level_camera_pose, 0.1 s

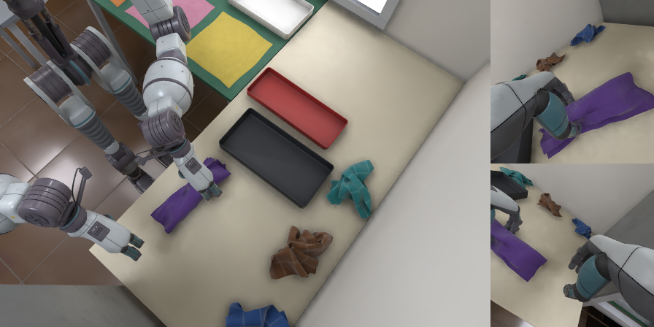R -321 936 124, -1 100 0, 83 1 -56, 39, tips 21 28 153, 30 88 155, 6 88 155. L -139 1023 295, 0 100 -1, -76 0 65, 46, tips 22 -25 153, 29 -91 155, 6 -92 154. Base. Camera 1047, 0 94 34, 100 0 0
R420734281499600500583501444039t500500500i500500500m500500500 L465756324500600499424500565046t500500500i500500500m500500500 B500500500

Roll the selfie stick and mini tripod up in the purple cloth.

L465756324499600499424500565032t502471493i500520496m500510498
